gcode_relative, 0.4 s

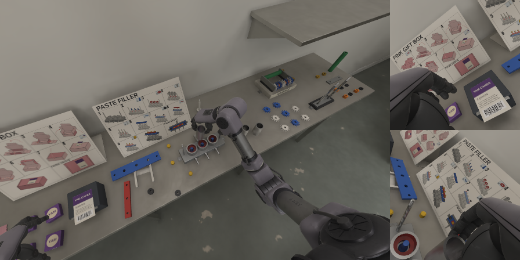R 523 -277 162, 5 6 -100, 85 53 7, 35, tips 14 19 124, 22 70 125, 5 70 125, -12 43 55, -28 40 51. L 443 359 216, 0 0 -100, -100 0 0, 96, tips 15 12 123, 26 -105 124, 5 -106 125, -16 -106 122, -40 -102 103. Base. Head -34 58. Camera 217 -38 776, 44 -30 -85, -56 -83 0

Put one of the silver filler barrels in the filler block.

T1 G91 G1 X-18.1 Y51.9 Z-15.6 A1.5 B-1.4 C-0.3 S20.5
